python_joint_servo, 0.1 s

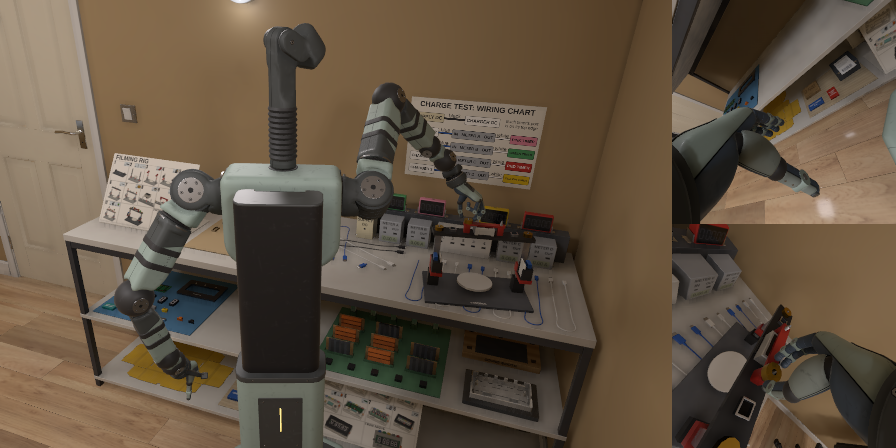R joints 137 8 -44 105 13 -25 68, 357 -569 1046, 1 0 -100, -35 -94 -1, 30, tips 13 18 105, 21 61 106, 6 60 105, -8 34 51. L joints 154 146 -44 64 -26 -2 -131, 167 304 527, 1 -2 -100, -100 0 -1, 81, tips 13 10 103, 18 -89 104, 3 -90 105, -11 -90 102. Torso joints 783. Base. Camera -1029 -68 1620, 91 -5 -40, -4 -100 3
right.servo_j([2.399, 0.137, -0.760, 1.839, 0.223, -0.439, 1.180])
right.gripper.move(0.030)
right.move_thumb(0.013, 0.018, 0.105)
right.move_index(0.021, 0.061, 0.106)
right.move_middle(0.006, 0.060, 0.105)
right.move_ring(-0.008, 0.034, 0.051)
left.servo_j([2.693, 2.555, -0.765, 1.125, -0.446, -0.028, -2.288])
left.gripper.move(0.081)
left.move_thumb(0.013, 0.010, 0.103)
left.move_index(0.018, -0.089, 0.104)
left.move_middle(0.003, -0.090, 0.105)
left.move_ring(-0.011, -0.090, 0.102)
torso.move(0.783)
base.move(0.000, 0.000, 0.000)

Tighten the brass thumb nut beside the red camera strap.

right.servo_j([2.490, 0.156, -0.871, 1.993, -0.002, -0.072, 0.719])
right.move_thumb(0.013, 0.019, 0.105)
right.move_index(0.020, 0.061, 0.106)
right.move_ring(-0.008, 0.034, 0.055)
left.servo_j([2.689, 2.550, -0.764, 1.136, -0.447, -0.022, -2.289])
torso.move(0.782)
